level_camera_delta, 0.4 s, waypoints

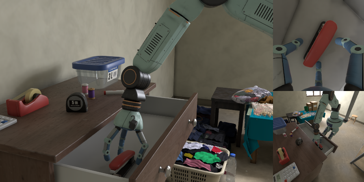R -45 445 820, -17 95 -27, -93 -6 37, 94, tips 0 -54 146, 49 29 146, -47 28 146. Camera 491, 0 27 96, 100 0 0

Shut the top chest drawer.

R500490500500500500498t500499500i499499500m501499500
